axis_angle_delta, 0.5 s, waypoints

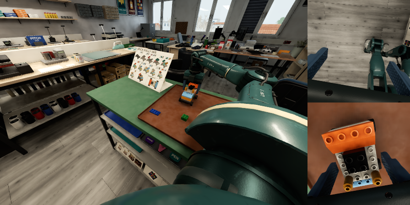R 356 -655 948, -1 0 -100, -98 -18 1, 80. L 271 331 1023, 1 0 -100, 1 -100 0, 110. Base. Head -44 37. Camera 92 -60 1299, 57 -55 -60, -69 -72 0

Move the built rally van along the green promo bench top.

right position: 0.0 0.1 -4.0; rotation: 0.15 -0.99 0.00 0.2
base: 0.0 0.0 0.0
